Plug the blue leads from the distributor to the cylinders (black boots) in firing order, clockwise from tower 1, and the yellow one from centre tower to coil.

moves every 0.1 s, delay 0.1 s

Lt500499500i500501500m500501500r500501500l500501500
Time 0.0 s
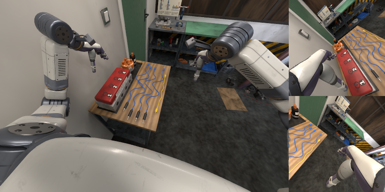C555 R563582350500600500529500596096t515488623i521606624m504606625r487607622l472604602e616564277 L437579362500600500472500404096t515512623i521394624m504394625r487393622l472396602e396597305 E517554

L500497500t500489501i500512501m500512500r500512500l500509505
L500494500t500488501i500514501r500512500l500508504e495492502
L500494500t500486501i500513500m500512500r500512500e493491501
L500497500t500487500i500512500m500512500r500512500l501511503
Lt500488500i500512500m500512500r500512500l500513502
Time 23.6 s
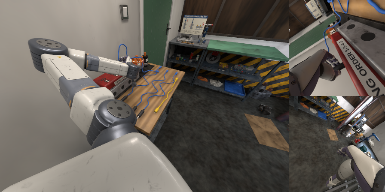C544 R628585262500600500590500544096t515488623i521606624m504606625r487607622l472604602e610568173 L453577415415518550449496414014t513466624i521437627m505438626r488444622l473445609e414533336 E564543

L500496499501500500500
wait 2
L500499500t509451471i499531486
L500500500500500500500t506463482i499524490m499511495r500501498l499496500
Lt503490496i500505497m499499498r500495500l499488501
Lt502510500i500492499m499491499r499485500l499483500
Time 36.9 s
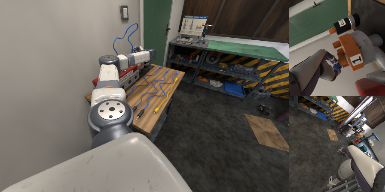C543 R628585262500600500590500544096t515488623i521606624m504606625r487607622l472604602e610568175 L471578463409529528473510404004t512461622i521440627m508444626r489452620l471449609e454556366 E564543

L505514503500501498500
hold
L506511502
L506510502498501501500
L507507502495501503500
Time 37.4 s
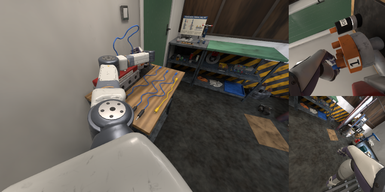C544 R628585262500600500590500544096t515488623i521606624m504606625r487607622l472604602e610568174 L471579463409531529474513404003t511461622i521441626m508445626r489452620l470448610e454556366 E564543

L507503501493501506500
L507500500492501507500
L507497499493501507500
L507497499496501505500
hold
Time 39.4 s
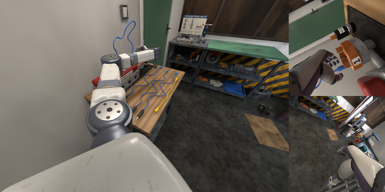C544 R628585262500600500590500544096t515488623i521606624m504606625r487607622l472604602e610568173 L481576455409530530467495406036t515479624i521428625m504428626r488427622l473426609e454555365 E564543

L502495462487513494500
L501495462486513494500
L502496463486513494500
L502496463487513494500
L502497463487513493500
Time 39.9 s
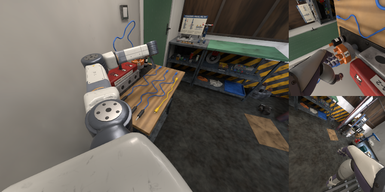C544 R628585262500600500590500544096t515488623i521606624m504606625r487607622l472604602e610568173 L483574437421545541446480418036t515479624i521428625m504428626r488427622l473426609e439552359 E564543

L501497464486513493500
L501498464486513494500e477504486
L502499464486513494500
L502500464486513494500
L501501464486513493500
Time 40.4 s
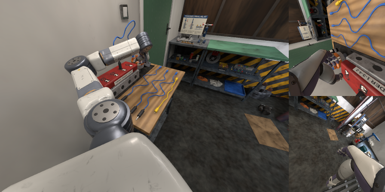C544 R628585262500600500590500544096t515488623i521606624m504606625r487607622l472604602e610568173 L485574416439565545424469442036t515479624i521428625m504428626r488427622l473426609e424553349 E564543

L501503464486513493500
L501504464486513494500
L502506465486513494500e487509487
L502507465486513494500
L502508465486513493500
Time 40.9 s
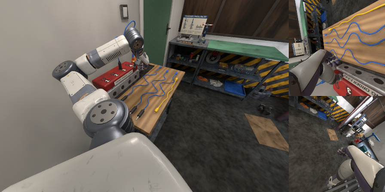C544 R628585262500600500590500544096t515488623i521606624m504606625r487607622l472604602e610568174 L487577397458582540410468470036t515479624i521428625m504428626r488427622l473426609e416556342 E564543

L501509465486513493500
L501511465486513494500
L502513465486513494500
L502514465486513494500e491511487
L502514466486513494500
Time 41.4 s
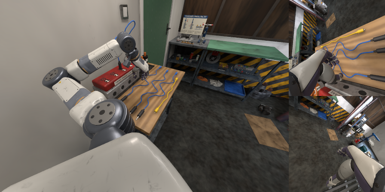C544 R628585262500600500590500544096t515488623i521606624m504606625r487607622l472604602e610568174 L488583378476593526403475500036t515479624i521428625m504428626r488427622l473426609e409560334 E564543

L502514466486514493500
L502515466486513493500
L502515465486513494500
L502515465487513494500e495511489
L502515466487513494500e496512490
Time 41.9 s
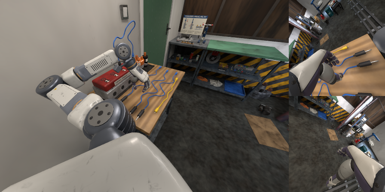C544 R628585262500600500590500544096t515488623i521606624m504606625r487607622l472604602e610568174 L490591359491599507405490528036t515479624i521428625m504428626r488427622l473426609e406565327 E564543

L502515467487513494500e497510491
L503515467486513494500e498509493
L503514469487512494500
L502511476490510496500
L501508484494507497500
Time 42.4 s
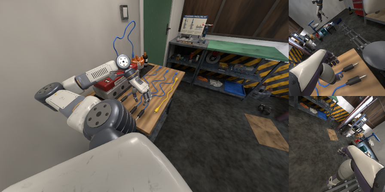C544 R628585262500600500590500544096t515488623i521606624m504606625r487607622l472604602e610568173 L492599342501599486413508549036t515479624i521428625m504428626r488427622l473426609e404570324 E564543

L500504491497503499500
L500501497
L500500500499500500500
hold
hold
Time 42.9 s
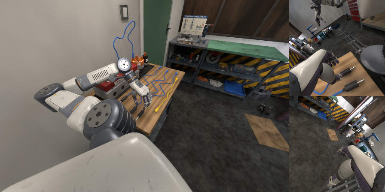C544 R628585262500600500590500544096t515488623i521606624m504606625r487607622l472604602e610568173 L492600340502598483415510551036t515479624i521428625m504428626r488427622l473426609e404570323 E564543

L500510501m500501500r500501500l500501500
L501520502t500495499i500502499m500502499
L501525502t500499500i500499500m500501500
L501525502t500495500i500502500m500502500e499503498
L501521501t501491499i500505500m500503500e500506498
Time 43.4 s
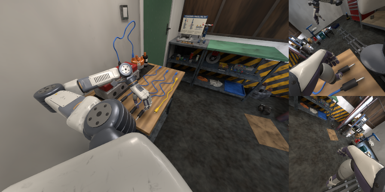C544 R628585262500600500590500544096t515488623i521606624m504606625r487607622l472604602e610568173 L492609340501598482415510551032t515476624i521428625m504429625r488428622l473426609e404570323 E564543

L500517500t500501500i500501500m500499500
L500514499m500498500
L500513498m500498500
L500508499
hold
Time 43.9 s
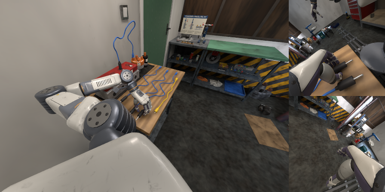C544 R628585262500600500590500544096t515488623i521606624m504606625r487607622l472604602e610568174 L493616340501599483415510551032t515476624i521429625m504429625r488428622l473426609e404571323 E564543

L500503500500500500500t500497501i500504500m500505500r500506500l500505500
hold
Li500504500m500505500r500506500l500505500
Lt500496500i500504500m500505500r500506500l500505500
Lt500495500i500504500m500505500r500506500l500505500
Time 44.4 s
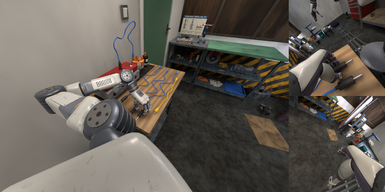C544 R628585262500600500590500544096t515488623i521606624m504606625r487607622l472604602e610568174 L493616340501599484415509551025t515475625i521434625m504435625r488436622l473433609e404571323 E564543

Lt500494500i500504500m500505500r500506500l500505500
Lt500494500i500504500m500505500r500506500l500505500
Lt500497500i500504500m500501500r500506500l500505500
Li501500500m500501499l500504500
Lt501486496i500505498m500504498r500501499
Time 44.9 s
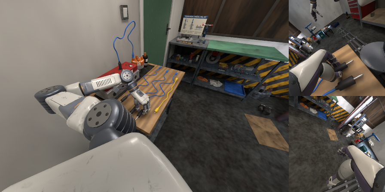C544 R628585262500600500590500544096t515488623i521606624m504606625r487607622l472604602e610568174 L493616340501599484415509551018t515471625i521438626m504438626r488445622l473441609e404571323 E564543

Lt502474491i499511496m500508497r500499499
Lt503466486i499516494m501510496
Lt503469487
Lt503469487i499517493m501511495r500501500l500501500
Lm500512495
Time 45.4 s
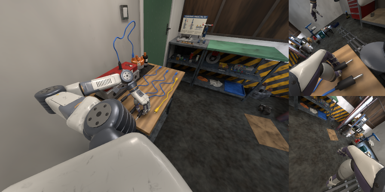C544 R628585262500600500590500544096t515488623i521606624m504606625r487607622l472604602e610568174 L493616340501599483415510551015t516468624i521438625m505439626r488443621l473442609e404571322 E564543

hold
hold
L500491501
L500479502
L499470503501499500500
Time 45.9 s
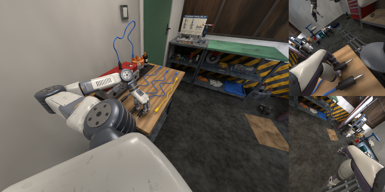C544 R628585262500600500590500544096t515488623i521606624m504606625r487607622l472604602e610568173 L493612340501599483415510551015t516468624i520438625m504439626r487444622l473442609e404571323 E564543

L497466504502499500500t502473489i500516494m501511496e500499501
L495464508505497501500t501479493i500513496m501509497
L492461512508495501500t501476491i500515495m501510496
L488458515511493502500t502473489i500516494m500511495e497497497
L486454517514491503500t502469487i499518493m500512494e499497500
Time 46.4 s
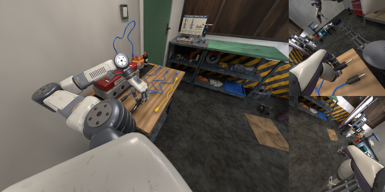C544 R628585262500600500590500544096t515488623i521606624m504606625r487607622l472604602e610568173 L489592346501600495411503546015t516468624i521438625m504439626r487444622l473442609e403569322 E564543

L485452519515490503500t502470487r501505498e501494504
L485452520515490503500e502491507
L485453520515490503500e504489510
L485454520516490504500t503468486i500518494m501511496r500503499l500501500e505489513
L485458521516490504500e505486512
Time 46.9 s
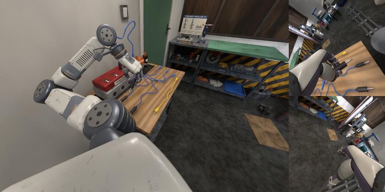C544 R628585262500600500590500544096t515488623i521606624m504606625r487607622l472604602e610568173 L481567357494597522405488527014t516468624i520438625m504439626r488446621l473443609e405565326 E564543

L486462523516490503500e501478505
L488469525516490503500e498480501
L489475527517490503500
L491482528517490503500
L492487530516490503500
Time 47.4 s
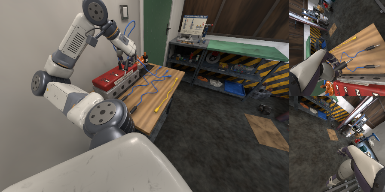C544 R628585262500600500590500544096t515488623i521606624m504606625r487607622l472604602e610568174 L474551372482586547403478504014t517468624i521438626m504439626r488445621l473443609e405557328 E564543

L493492531516490504500
L493496532517490504500
L494501533517490503500
L495505534517490503500
Re500500499 L496508534517490503500e498503496
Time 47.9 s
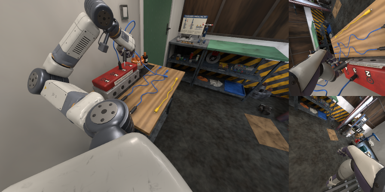C544 R628585262500600500590500544096t515488623i521606624m504606625r487607622l472604602e610568174 L470549390466568565406474479014t517468624i521438626m504439626r488445621l473443609e404555327 E564543

L496510535517490503500e499503497
L496512536517490503500e499501497
L496513536517490503500
L497512536517490503500
L497512536517490503500
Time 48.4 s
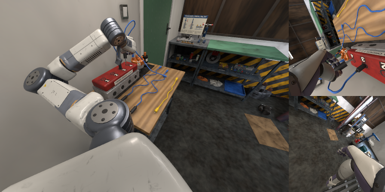C544 R628585262500600500590500544096t515488623i521606624m504606625r487607622l472604602e610568174 L466553409450545574414479454014t517468624i521438626m504439626r488445621l473443609e404554327 E564543

Re500499500 L497513537517490503500e507502510
Re500498500 L497513537516491503500e509504513
L498512536516491503500
L497512534515491502500
L498510527512493502500
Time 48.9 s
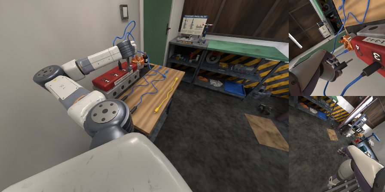C544 R628585262500600500590500544096t515488623i521606624m504606625r487607622l472604602e610567173 L464558428435520573425491435014t517468624i521438626m504439626r488445621l473443609e409555334 E564543

L499507519508495502500
L499504509505497501500t502470488i499517494l500501500
L499501503t501476491i499514495m500510496r500502499
hold
hold
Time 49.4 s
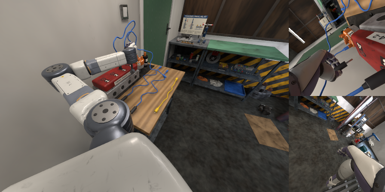C544 R628585262500600500590500544096t515488623i521606624m504606625r487607622l472604602e610567173 L463559433431513571428495431015t516468624i520438626m504439626r487446621l473444609e411555337 E564543

hold
hold
hold
hold
hold
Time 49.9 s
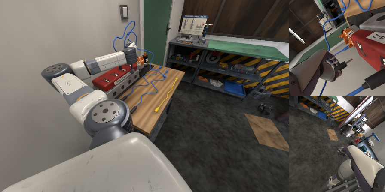C544 R628585262500600500590500544096t515488623i521606624m504606625r487607622l472604602e610567173 L463559433431513571428495431015t516468624i520438626m503439626r487446621l473444609e411555337 E564543

hold
L500502500
L501508499499501500500
L501516499498501500500
L501519499498500501500
L501518499498500501500
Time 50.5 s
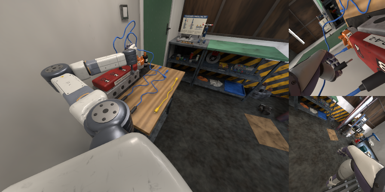C544 R628585262500600500590500544096t515488623i521606624m504606625r487607622l472604602e610567173 L464564433431515571427493432015t516468624i520438626m503439626r487446621l473444609e411554337 E564543

L501512499
hold
hold
hold
hold
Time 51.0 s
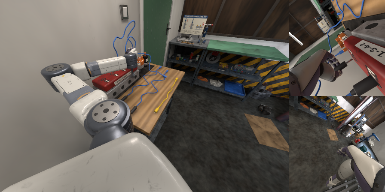C544 R628585262500600500590500544096t515488623i521606624m504606625r487607622l472604602e610567173 L464568432431515571427492432015t516468624i520438626m503439626r487446621l473444609e411554337 E564543

L500504500e499503499
L500508500e499504499
R500500500 L499507501
L499504503
L500505502
